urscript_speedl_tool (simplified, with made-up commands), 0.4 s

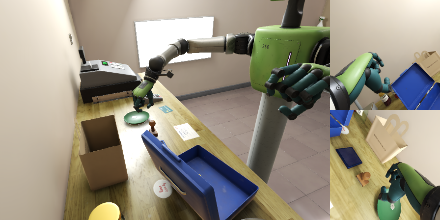R -115 407 752, -2 100 -1, -69 -3 -73, 18, tips 17 24 107, 17 70 108, 6 44 74, -10 41 66, -21 40 59. L 209 179 331, -76 64 -4, 64 77 3, 24, tips 17 -20 106, 16 -74 108, 6 -44 74, -10 -40 66, -22 -39 60. Camera 513, -2 48 88, 100 5 0

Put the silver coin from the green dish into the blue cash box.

right: speedl(in_tool([-0.209, -0.050, 0.060, 0.00, 0.01, 0.11]), a=5)
right: rq_move(208)
right: set_thumb([0.000, 0.000, 0.000])
right: set_index([0.000, 0.000, 0.000])
right: set_middle([0.000, 0.000, 0.000])
right: set_ring([0.000, 0.000, 0.000])
right: set_little([0.000, 0.000, 0.000])
left: speedl(in_tool([0.000, 0.000, 0.000, 0.00, 0.00, 0.00]), a=5)
left: rq_move(191)
left: set_thumb([0.000, 0.000, 0.000])
left: set_index([0.000, 0.000, 0.000])
left: set_middle([0.000, 0.000, 0.000])
left: set_ring([0.000, 0.000, 0.000])
left: set_little([0.000, 0.000, 0.000])
